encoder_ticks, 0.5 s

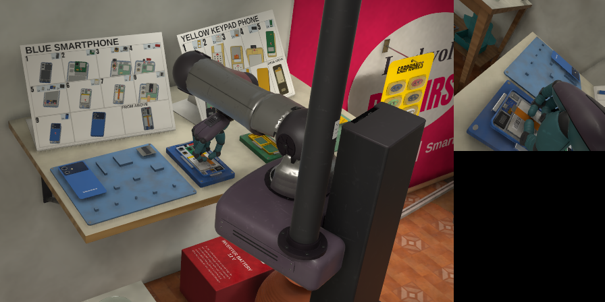R joints 8 90 -60 69 96 100 -154, 501 -219 25, -1 7 -100, 22 97 7, 0, tips 18 37 105, 18 58 107, 7 45 64, -10 42 57, -22 41 52. Torso joints 857. Base. Camera -525 971 1042, 53 -66 -53, -75 -66 7
2139,3074,1361,2836,3145,3181,293,0,18,37,105,18,58,107,7,45,64,-10,42,57,-22,41,52,857,0,0,2048

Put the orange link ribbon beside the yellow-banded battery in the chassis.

2132,3077,1374,2861,3168,3150,255,0,18,39,104,19,55,106,7,45,64,-11,42,57,-21,41,52,857,0,0,2048
